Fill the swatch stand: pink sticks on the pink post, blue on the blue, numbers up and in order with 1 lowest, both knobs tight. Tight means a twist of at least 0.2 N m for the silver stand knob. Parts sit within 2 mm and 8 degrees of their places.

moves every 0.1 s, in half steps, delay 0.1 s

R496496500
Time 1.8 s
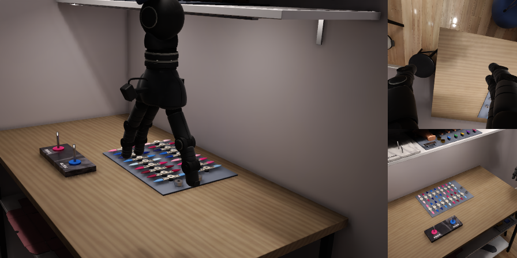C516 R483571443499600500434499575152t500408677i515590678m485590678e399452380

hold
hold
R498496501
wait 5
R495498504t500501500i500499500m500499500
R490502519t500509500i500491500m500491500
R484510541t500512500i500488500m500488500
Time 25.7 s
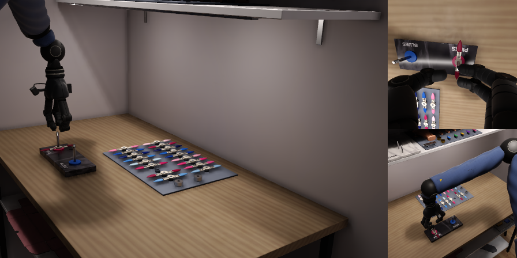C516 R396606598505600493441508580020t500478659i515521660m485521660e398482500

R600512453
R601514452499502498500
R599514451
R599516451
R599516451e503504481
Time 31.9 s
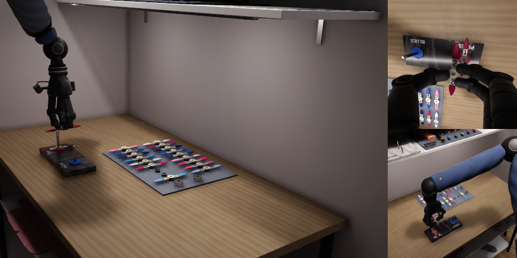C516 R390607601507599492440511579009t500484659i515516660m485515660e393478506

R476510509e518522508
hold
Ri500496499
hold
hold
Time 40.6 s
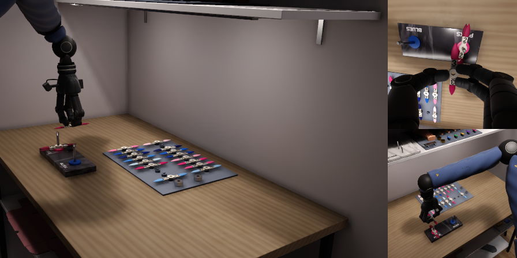C516 R392605603506600494440509579010t500483658i515515660m485515660e399484505

R447518486e508512503
R474514493499500503500
R490504497
hold
hold
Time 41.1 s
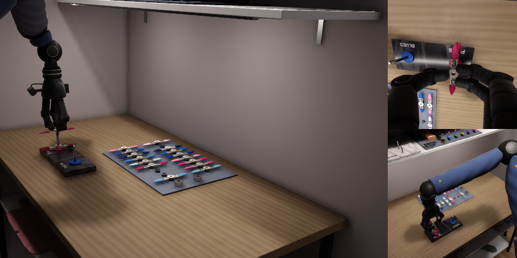C516 R388608602505600493440509579010t500483658i515515660m485515660e399485505

R497498499
R497500499
R497504499
R497508499
R497518499
R497528499
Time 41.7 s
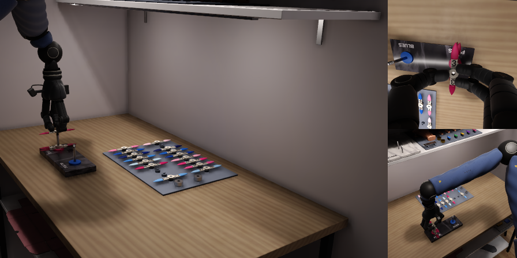C516 R388610602505600493440509579010t500483658i515515660m485515660e400486506

R497532499
R497534499
R497532499
R497530499
R497518499
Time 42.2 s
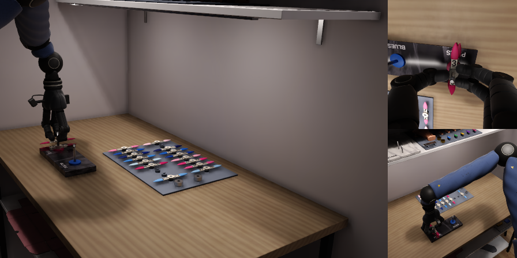C516 R388620602505600493440509579010t500483658i515515660m485515660e402490509

hold
hold
R497496499500502500500t500504498i500497499
R497496499500504500500t500501499i500499499m500498499
Rt500499500i500501500m500501500
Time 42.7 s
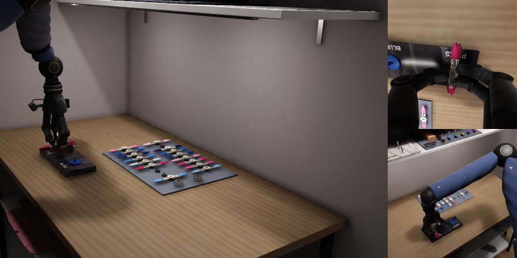C516 R388621602505600493441509580010t500483658i515515659m485515660e403491509

R499494498t500498500i500502500m500502500
R499478498t500496500i500504500m500504500
R497460499t500496500i500505500m500505500
R497442499t500497500
R501434497
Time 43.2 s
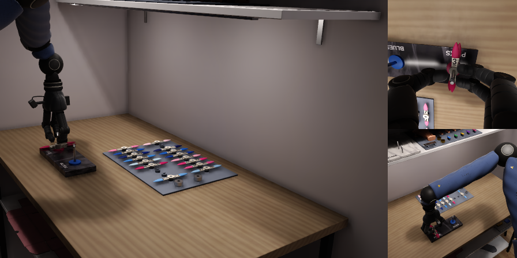C516 R388614602505600493441508580019t500478658i515520659m485520660e401488507

R524442491
R550462480500502500500
R579486471
R593502468e514512464
R598514466502500499500e505504470
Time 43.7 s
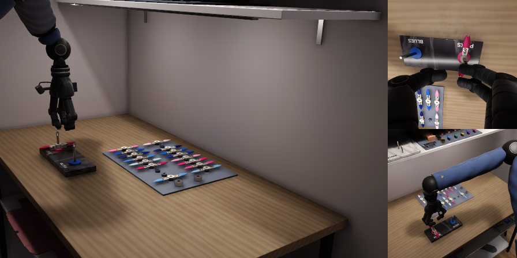C516 R400606598504600494441508581020t500478658i515521659m485520660e402487497

R596516467e508508471
R596518465
R598520464502502499500
R598522466
R598520466
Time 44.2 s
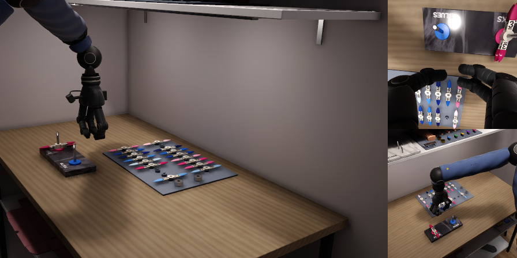C516 R429612589503600495442505581020t500478658i515521659m485520660e406492489

R596520467
R596518465502500499500
R596520465
R596520465
R591522469
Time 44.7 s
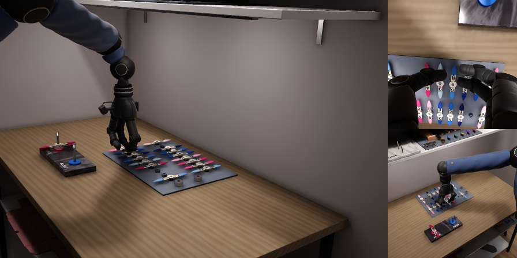C516 R452618581502600496442504581020t500478658i515521659m485520660e410498486

R582522472
R560522479
R539520485
R517516493
R503514497
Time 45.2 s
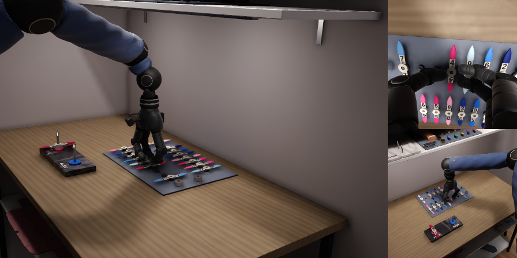C516 R469625575502600496442504581020t500478658i515521659m485520660e412503488

R497506499
hold
hold
hold
R498498501t500506500i500496500m500495500
R498502501500502500500
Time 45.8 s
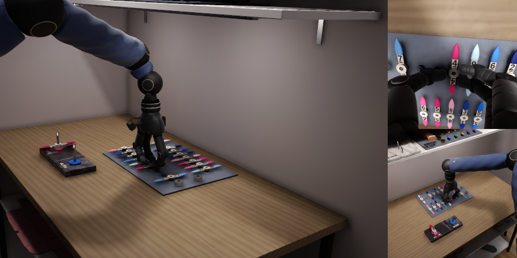C516 R470627576503600496442505581016t500481658i515519659m485518660e413503488

hold
Ri500496500m500497500
Rt500500499i500499500m500499499
Rt500501499m500498499
hold
